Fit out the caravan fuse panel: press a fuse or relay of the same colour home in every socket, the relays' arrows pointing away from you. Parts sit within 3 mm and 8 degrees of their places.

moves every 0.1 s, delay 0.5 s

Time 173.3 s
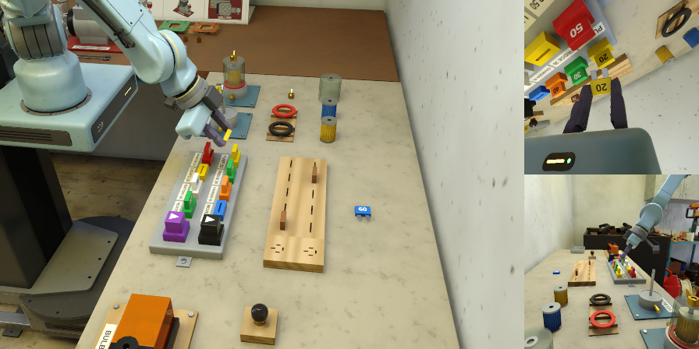C537 R482630451562579504528474592027e402524448

R487509493488497491500
R491508495491498493500
R495505497495499496500
hold
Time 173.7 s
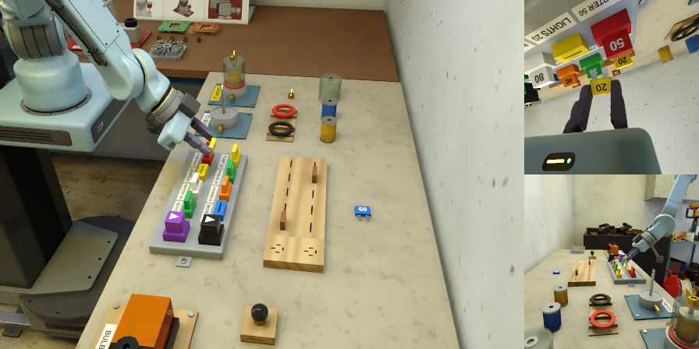C537 R475633447575566495517488598027e400527444

hold
hold
hold
R500502500
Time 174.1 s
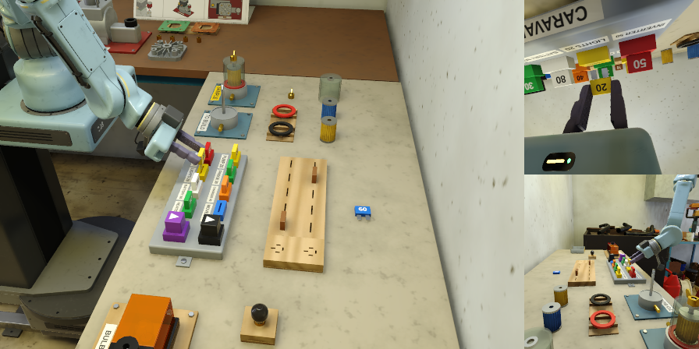C537 R471636445582556489513499599027e400532439

R501505499
R501508499
R500510500
hold
R500504500
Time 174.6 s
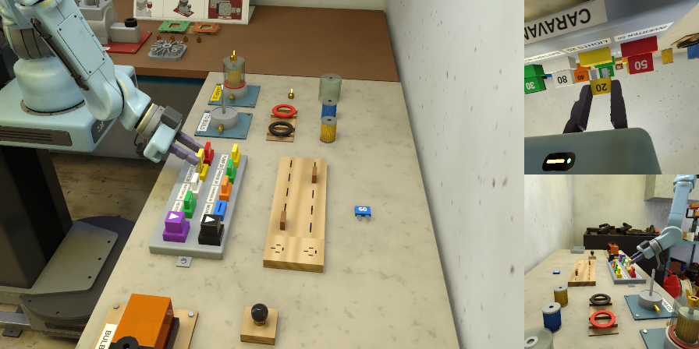C537 R471637445582556489513499599027e400532439

hold
hold
R501509500
R502513500
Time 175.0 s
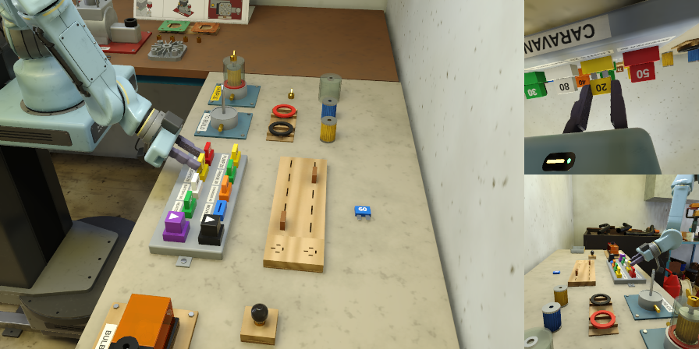C537 R471639445583555489513500599027e402535437

R502514500
R503517500502500501500
hold
R503512500
R502506500
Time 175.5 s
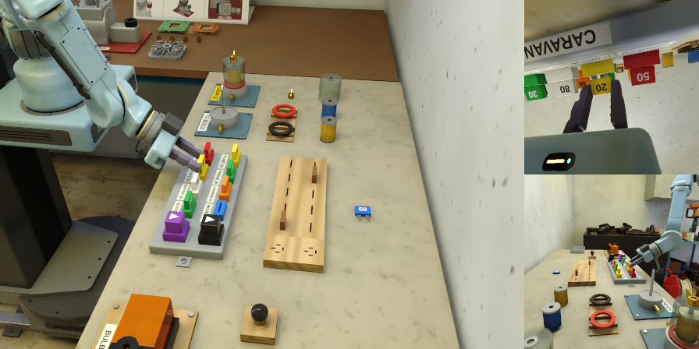C537 R471640445583555488513501599027e402537436

R501499500503500503500
R500498500
hold
hold
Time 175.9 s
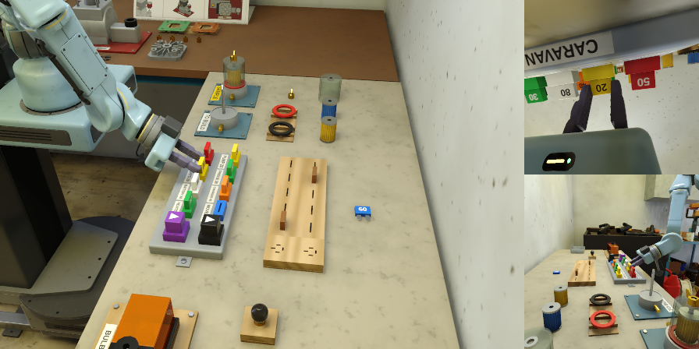C537 R471641445584553488513501599028e403539434

R500498501500500500511
R500498502
hold
hold
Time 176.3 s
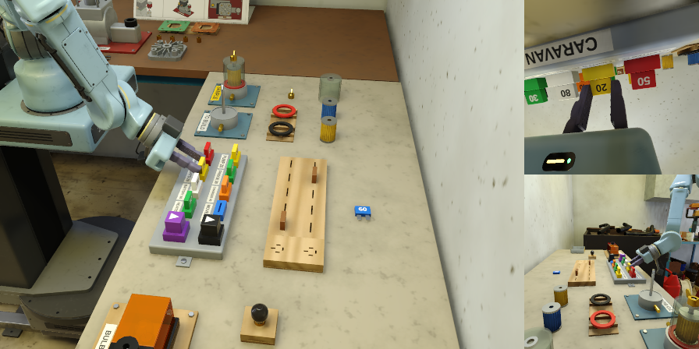C537 R471641444582556489513500599027e403537436

hold
hold
hold
hold
R504489500
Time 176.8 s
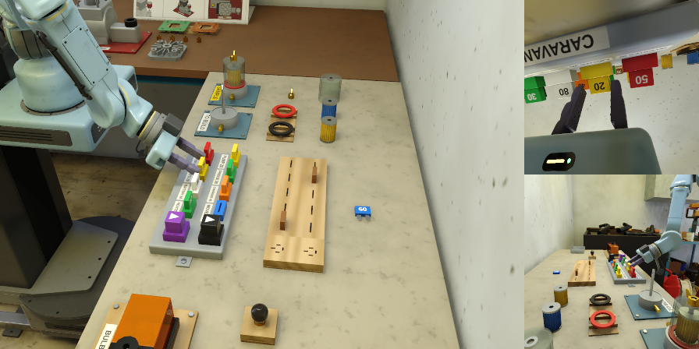C537 R471641445582556489513500599039e403536436

R510479499501500501500
R524482494501499504500
R537492488501499507505
R545497485501499508500
R545498485500500508500
R546500485500500508500
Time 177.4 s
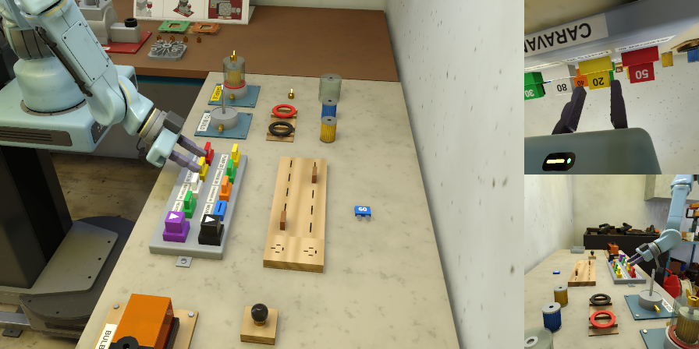C537 R473636445582556490513499599039e402532440

R546500485501499508500
R545500484501499508500
R545500484501499508500
R545502486501499507500
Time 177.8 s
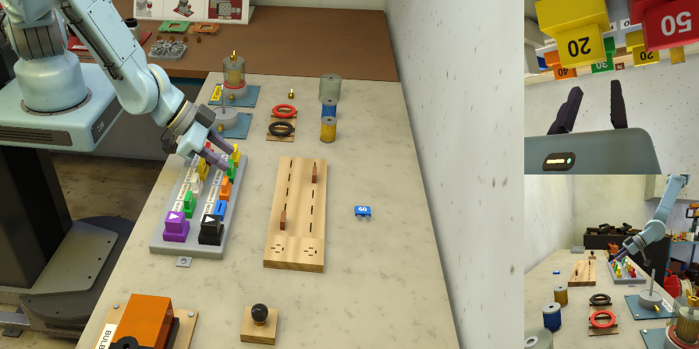C537 R491634439575565491512500599044e411531445

R544504485501500507500
R544508485500500508500
R544512485500499508500
R541516486501499507500
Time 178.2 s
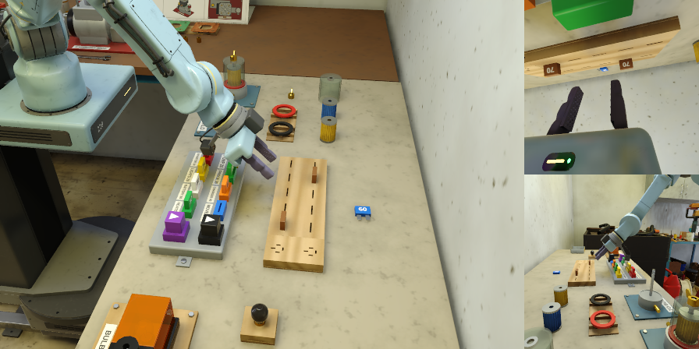C537 R512634433567574493510500600044e422537446

R538519487501499506500
R532519490500500505500
R523516492500500504500
R512508495
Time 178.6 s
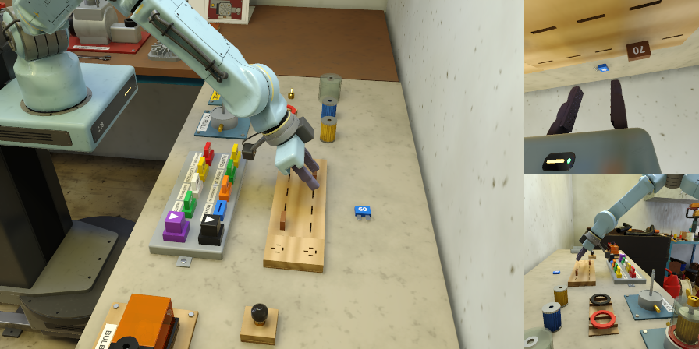C537 R531638427558581495509500600044e435551445

hold
hold
hold
hold
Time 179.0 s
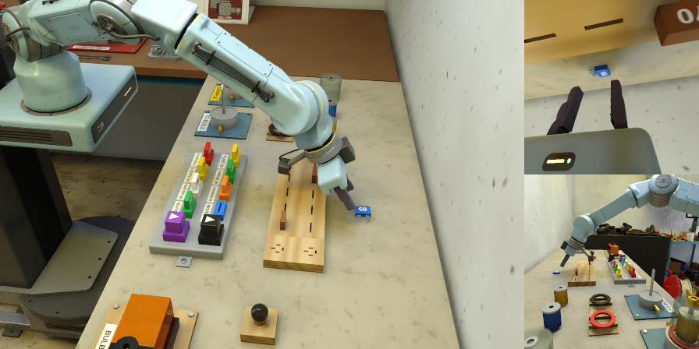C537 R545645423551586496508500600044e447568447

R503508500
R507515500
R508517500
R506513500
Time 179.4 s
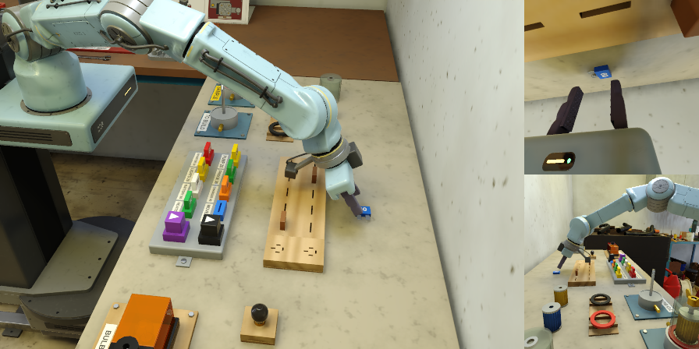C537 R546646422551586496508500600044e448570447

R503508500
hold
hold
R500500500500500500486
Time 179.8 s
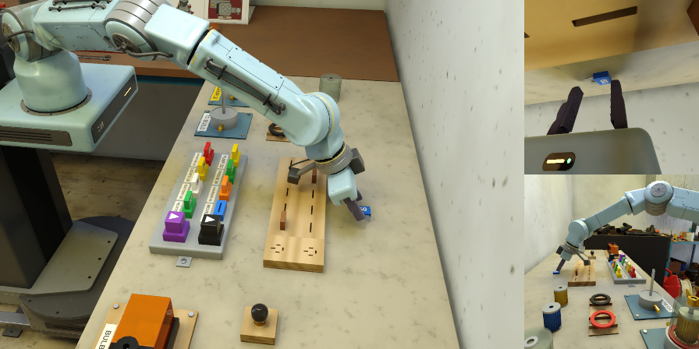C537 R548651422551586496508500600044e450575448

hold
hold
hold
R499500500500500500493
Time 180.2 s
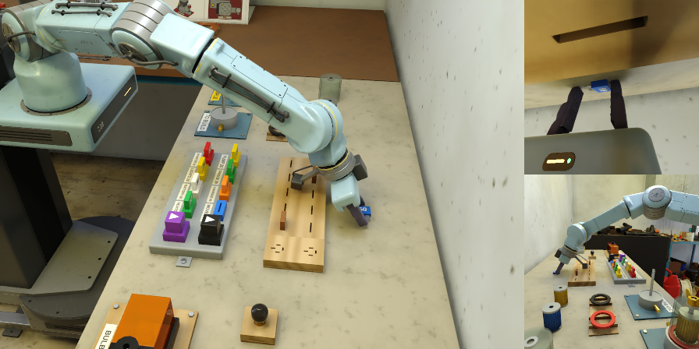C537 R549653422551586496508500600044e451577448

hold
hold
hold
R497488500500502500500
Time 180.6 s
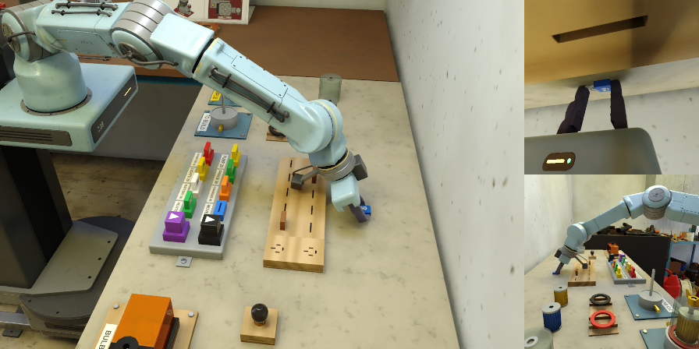C537 R549653422551586496508500600033e451577448

R491476499500504500500
R480472499500508501500
R471479499500512501500
R466487499500515500500
R464497499500515500500
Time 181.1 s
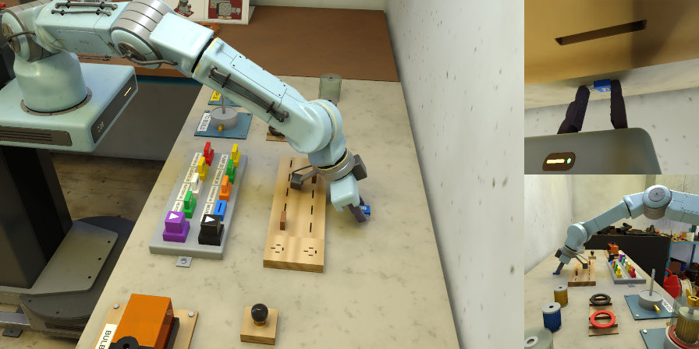C537 R549653422551586496508500600033e451575448

R468508499500513500500
R473513499500511500500
R484514500500507500500
R493513500
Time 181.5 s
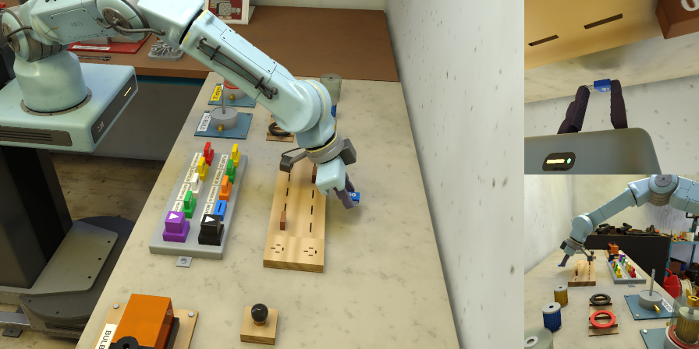C537 R539642422550586489522500597033e445557451

R498509500
hold
hold
R501502501500500500511
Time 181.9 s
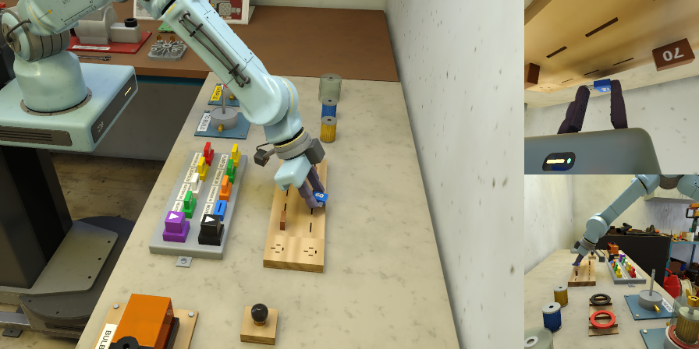C537 R526646421547586480540499592033e444550456

R501502502
hold
hold
hold
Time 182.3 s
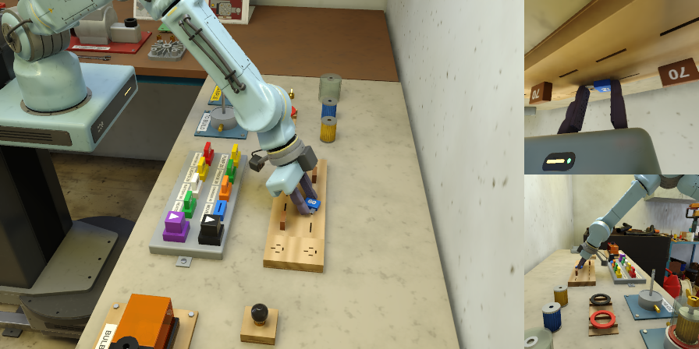C537 R525648421547586479541499591033e444550456

hold
R501492503498497503500
R502482505496495506500
R501476503493492508500
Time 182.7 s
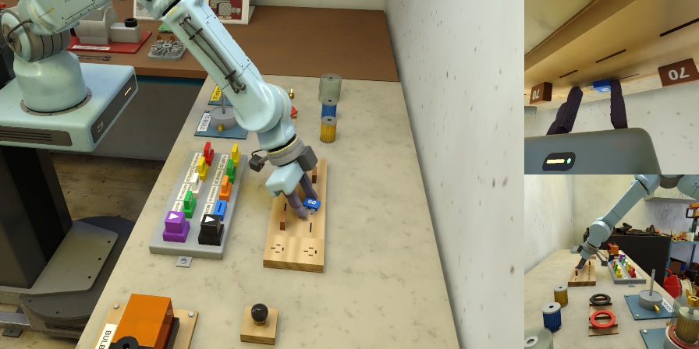C537 R525648421547586479541500591044e445550456

R500479502491490510495
R500482502491489511500
R500486502492488511500
R499489501492488511500
R499492502492489511500
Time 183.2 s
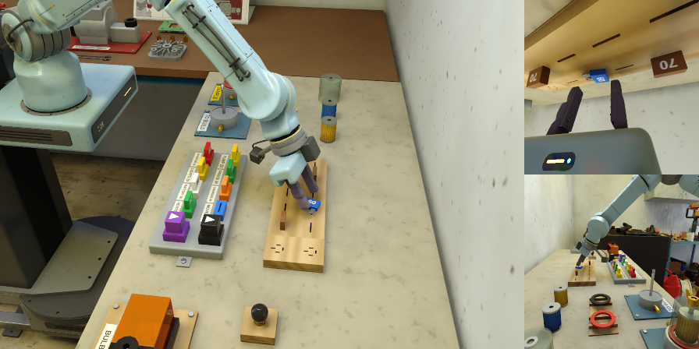C537 R525642423542588477534508594044e445547460

R499495503492489512500
R499497501492489512500
R499499501493488512500
R499499501494488512500
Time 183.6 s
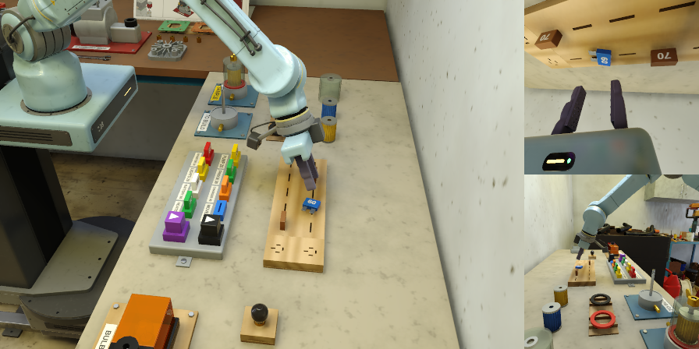C537 R525635423533590471515525596039e446544465

R499500501494489513500
R499500501494489513500
R499501501495488513500
R499500501495488513500
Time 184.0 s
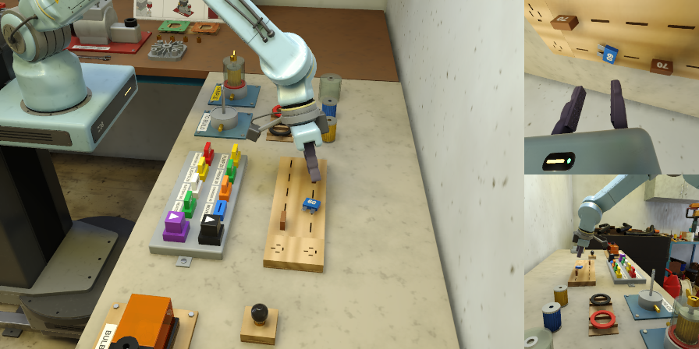C537 R525634424522591465492537592039e449545469

R500500501495489513500
R500500501495489513500
R499501501496488513500
R499500501497488514500
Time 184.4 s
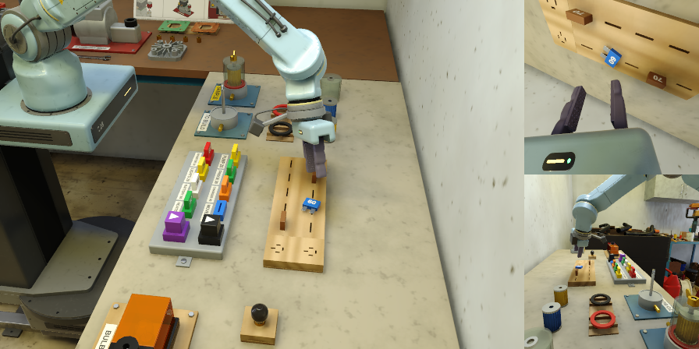C537 R524634424511591460469542585039e452547471

R499501501497489514500
R499503501497490514500
R499503500497489514500
R500504501498489514500
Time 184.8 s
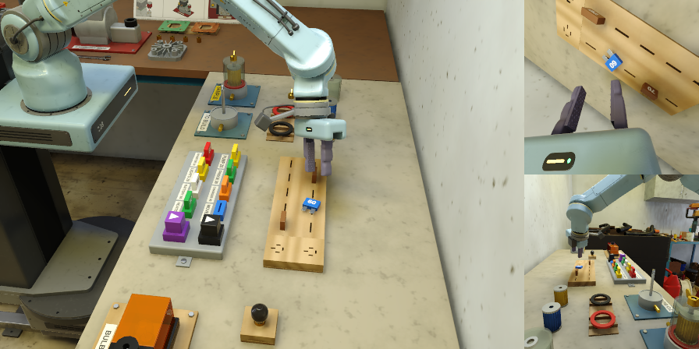C537 R524634425501589454446540575039e455551474

R500505501498490514500
R500506500498490515500
R500507501499490515500
R500507501500490514500
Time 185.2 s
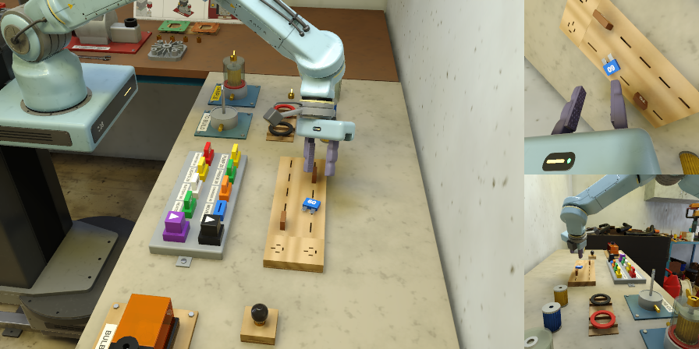C537 R523635425491586449427529562039e459555476

R500506500500492512500
R500505500499494509500
R500504500500497505500
R500501500500499502500
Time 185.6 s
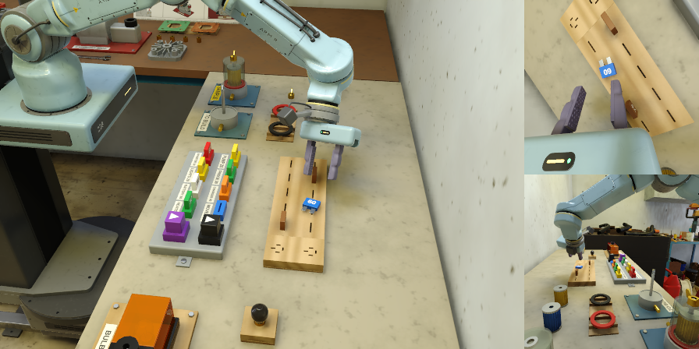C537 R523637425481581444414513549039e463562478

hold
hold
hold
R496510493
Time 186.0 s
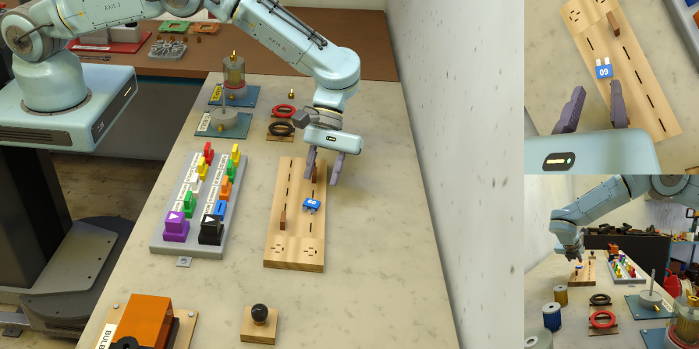C537 R523640425475578442409501540039e466567480

R492520486500501499500
R492522485
R495516491
R497510495
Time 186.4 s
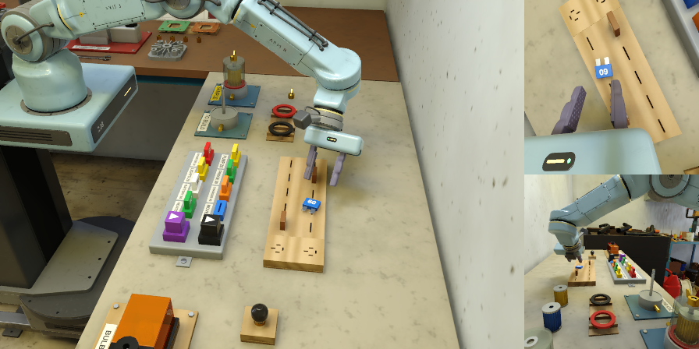C537 R523640425475577442408501540039e466567480

hold
hold
R500501499500500500461
hold
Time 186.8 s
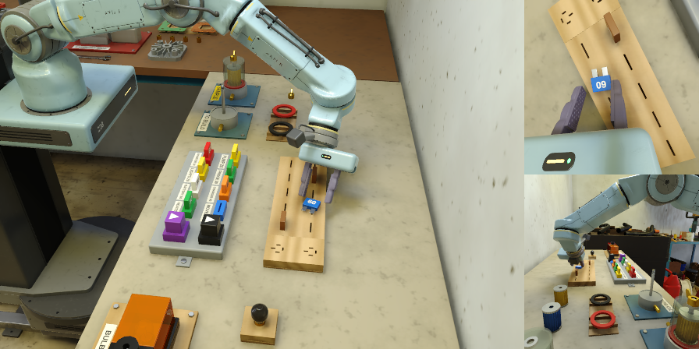C537 R521648420475578442409501541039e466571476

hold
hold
hold
hold
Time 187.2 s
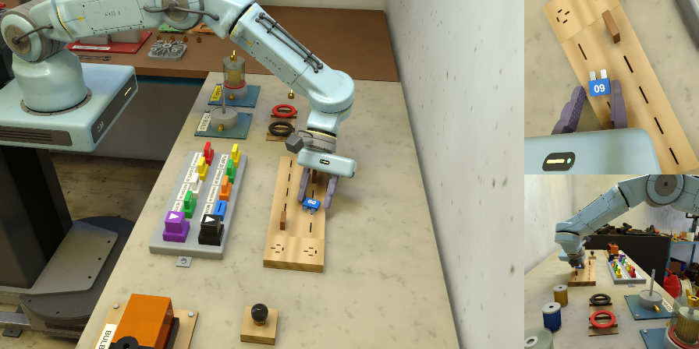C537 R520648420475578442409501541039e466571476

hold
hold
R496491499500502496500
R493480499501504492500
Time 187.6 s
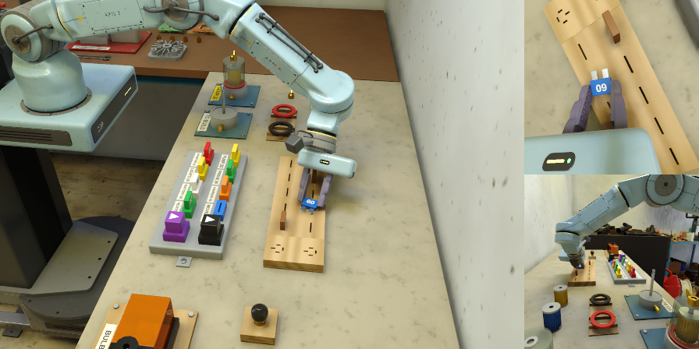C537 R520648420475578442409501541028e466571476

R490475499502505487500
R488477499502506484500e477458491
R487481499503507484500
R487484500504507483500
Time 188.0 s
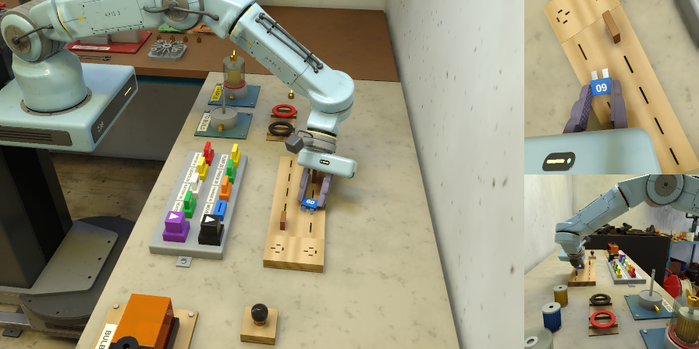C537 R520647419476578442409503542027e465569476

R487488500504508483500
R487491499504508484500
R488494499504508485500
R488496499505507484500
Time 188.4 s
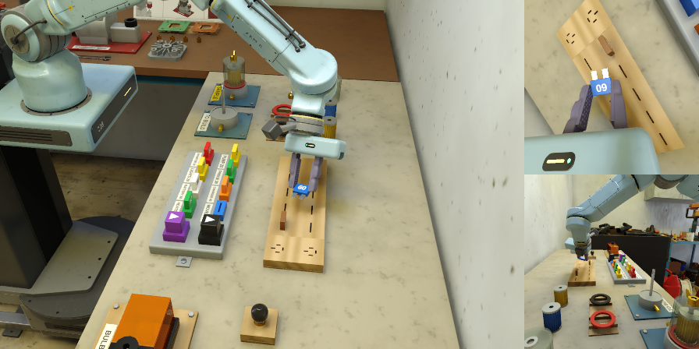C537 R515637419489584447416521550027e456552472

R488497499506507484500
R488499499506508485500
R488500499506508485500
R488500499507508485500
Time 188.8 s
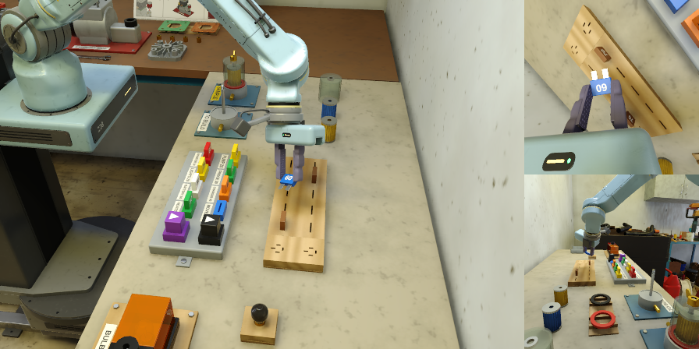C537 R509633419504588453430536562027e446541470

R488499499507508485500
R488500500507508485500
R488500500508507485500
R488500498509507485500
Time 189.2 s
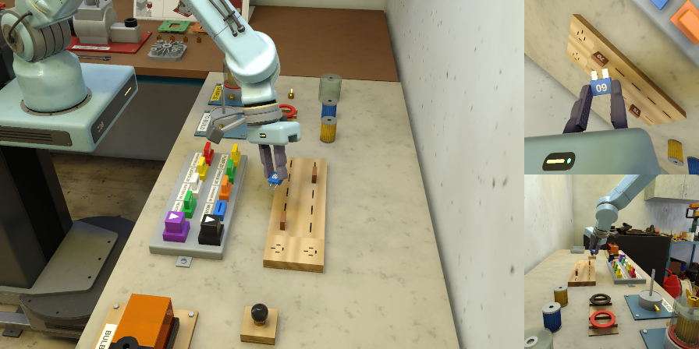C537 R504632418520589460447544573027e438534467

R488499498509508485500
R488500500509508486500
R487501499510507486500
R488502499510506486500
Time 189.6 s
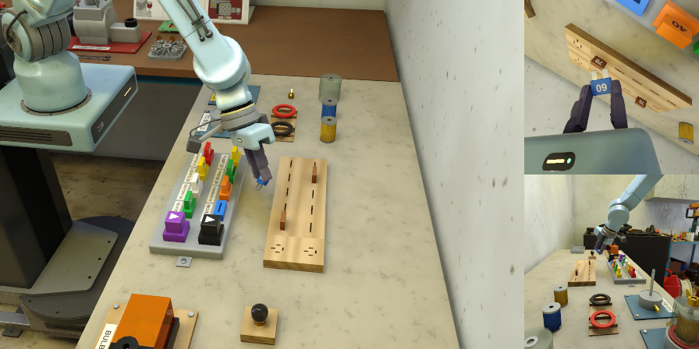C537 R499632418536587467467545583027e431529463

R487503498511507486500
R488504499511507487500
R487505499512506487500
R488506499512506487500
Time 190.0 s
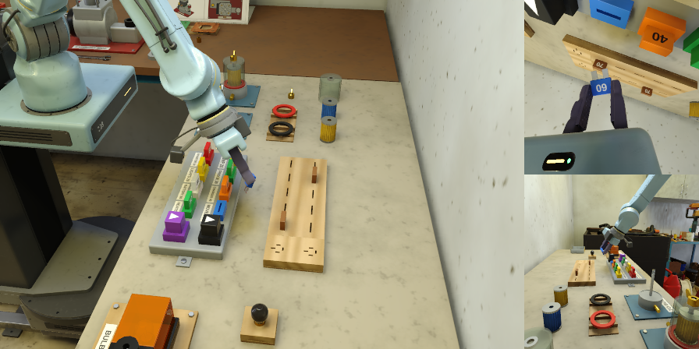C537 R494632418550582475486537592027e422528457

R487507498512506487500
R488508499511505488500
R489507499510504490500
R492505500508503492500e479515483
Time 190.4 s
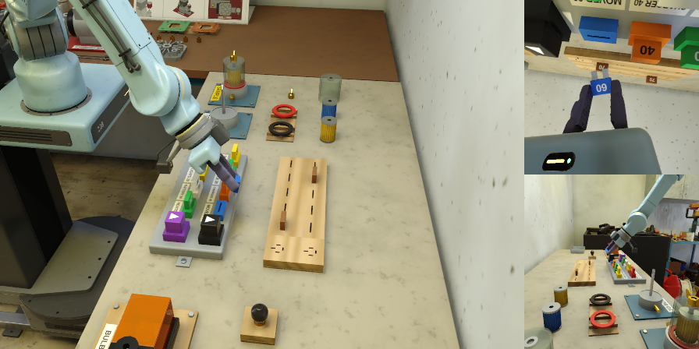C537 R488633417564575482501522598027e409530445

R496503500504502495500
hold
hold
hold
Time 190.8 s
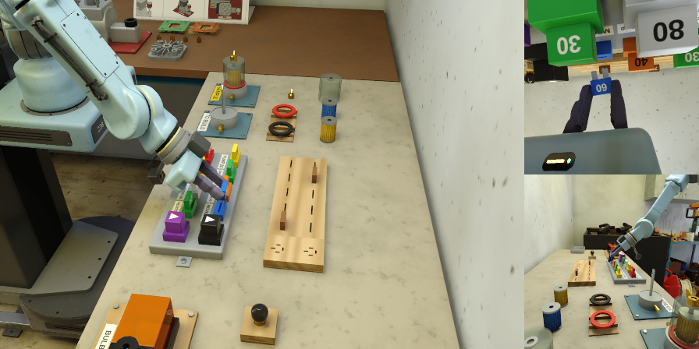C537 R483636416575565489512504599027e396538433

hold
R500503500501499500500
R500506500
R500508500
R500509501
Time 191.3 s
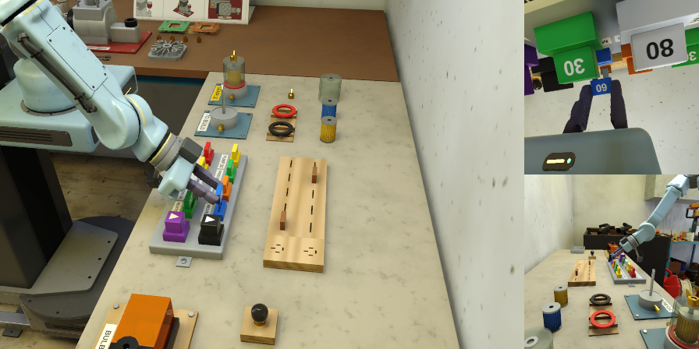C537 R482637416577562490514500599027e394540431

R500506500
hold
R500504500
R500504500501500501500
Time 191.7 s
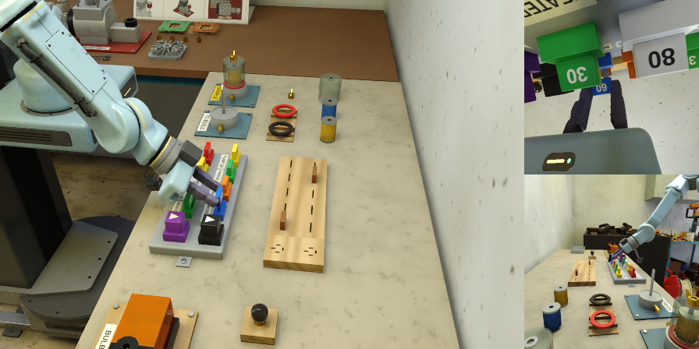C537 R482639416578562491513499599027e394542429

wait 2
R501509500
R501514500
R502515500
R503518500
R503516500
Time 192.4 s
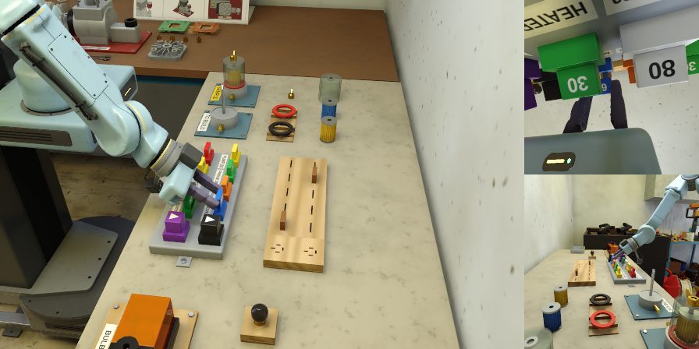C537 R482639416578562490513499599027e394542429

R502513500
R501507500
R500500500
R500499501
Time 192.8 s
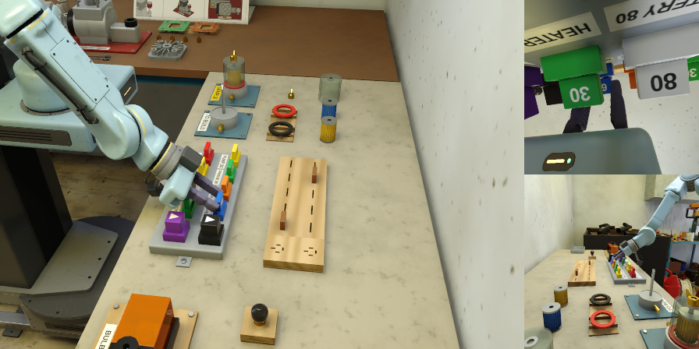C537 R482642416579561490513500599028e396544428

hold
hold
R500499502500500500511
hold
